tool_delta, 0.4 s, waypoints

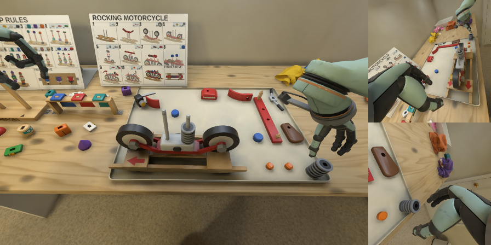R 348 331 195, 4 93 -37, 98 3 18, 56, tips 13 5 105, 18 73 105, 3 74 106. L -297 165 256, 24 94 -25, -71 0 -70, 22, tips 13 -15 104, 12 -63 105, 6 -36 62. Base. Head 0 31. Camera 450, 0 75 66, 100 0 0

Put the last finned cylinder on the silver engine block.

R499536531500493508501t500500500m500500500 L500500500500500500501t500500500i500499500m500500500 B500500500
